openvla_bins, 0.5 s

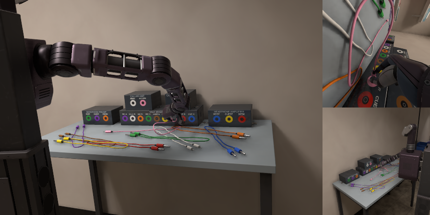R 56 59 1345, 32 39 86, -94 0 34, 0, tips 14 32 104, 13 50 106, 6 38 52, -9 37 47, -19 35 43. Base. Camera 363, -8 -98 -19

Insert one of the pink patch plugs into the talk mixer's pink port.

130 127 132 128 128 128 0 129 132 126 129 124 125 128 128 128 128 128 128 128 128 128 128 128 128
